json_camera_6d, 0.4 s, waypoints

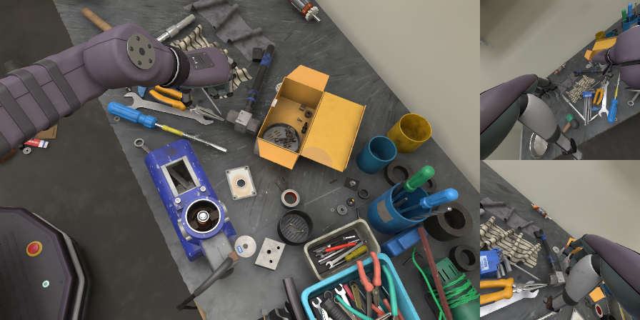R -60 -137 697, 7 33 94, 83 -54 12, 46, tips 15 -1 139, 15 84 139, 7 35 80, -9 32 70, -22 32 63. L -309 -305 509, -7 41 91, -87 42 -26, 114, tips 15 24 137, 21 -109 141, 4 -109 140, -13 -110 136, -28 -111 118. Camera 690, 7 -41 -91
{"right": {"position": [-0.060, -0.137, 0.697], "rotation": [-0.551, -0.774, 0.312, 0.832, -0.541, 0.125], "gripper": 0.046, "thumb": [0.015, -0.001, 0.139], "index": [0.015, 0.084, 0.139], "middle": [0.007, 0.035, 0.080], "ring": [-0.009, 0.032, 0.070], "little": [-0.022, 0.032, 0.063]}, "left": {"position": [-0.309, -0.305, 0.509], "rotation": [0.486, 0.809, -0.331, -0.871, 0.418, -0.257], "gripper": 0.114, "thumb": [0.015, 0.024, 0.137], "index": [0.021, -0.109, 0.141], "middle": [0.004, -0.109, 0.140], "ring": [-0.013, -0.110, 0.136], "little": [-0.028, -0.111, 0.118]}}

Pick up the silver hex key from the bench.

{"right": {"position": [-0.048, -0.188, 0.782], "rotation": [-0.550, -0.775, 0.312, 0.832, -0.543, 0.115], "gripper": 0.045, "thumb": [0.015, -0.001, 0.139], "index": [0.015, 0.084, 0.139], "middle": [0.007, 0.035, 0.080], "ring": [-0.008, 0.032, 0.071], "little": [-0.023, 0.032, 0.062]}, "left": {"position": [-0.309, -0.305, 0.509], "rotation": [0.486, 0.809, -0.332, -0.871, 0.418, -0.257], "gripper": 0.114, "thumb": [0.015, 0.024, 0.137], "index": [0.021, -0.109, 0.141], "middle": [0.004, -0.109, 0.140], "ring": [-0.013, -0.110, 0.136], "little": [-0.028, -0.111, 0.118]}}
